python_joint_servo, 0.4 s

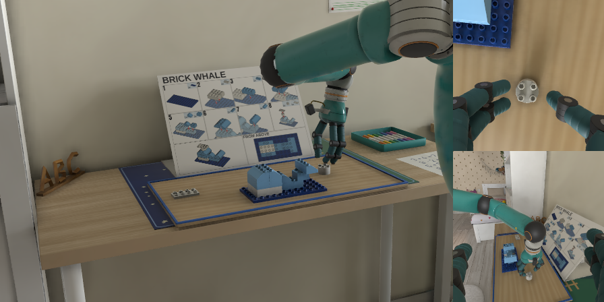R joints 27 58 6 134 107 -46 61, 397 -116 1122, 33 94 -12, 94 -32 6, 126, tips 0 -75 146, 12 74 147, -12 74 147. L joints 80 39 -70 89 -112 95 63, 494 138 800, 1 22 -98, 100 -5 0, 41, tips 0 29 145, 12 -28 146, -12 -28 147. Torso joints 455. Base. Camera -735 942 1228, 89 -38 -27, -41 -91 -5
right.servo_j([0.471, 1.009, 0.108, 2.338, 1.874, -0.806, 1.071])
right.gripper.move(0.126)
right.move_thumb(0.000, -0.075, 0.146)
right.move_index(0.012, 0.074, 0.147)
right.move_middle(-0.012, 0.074, 0.147)
left.servo_j([1.396, 0.687, -1.222, 1.552, -1.953, 1.664, 1.094])
left.gripper.move(0.041)
left.move_thumb(0.000, 0.029, 0.145)
left.move_index(0.012, -0.028, 0.146)
left.move_middle(-0.012, -0.028, 0.147)
torso.move(0.455)
base.move(0.000, 0.000, 0.000)

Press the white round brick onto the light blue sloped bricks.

left.servo_j([1.367, 0.662, -1.243, 1.510, -1.984, 1.626, 1.090])
left.gripper.move(0.031)
left.move_thumb(0.000, 0.024, 0.145)
left.move_index(0.012, -0.023, 0.146)
left.move_middle(-0.012, -0.023, 0.147)
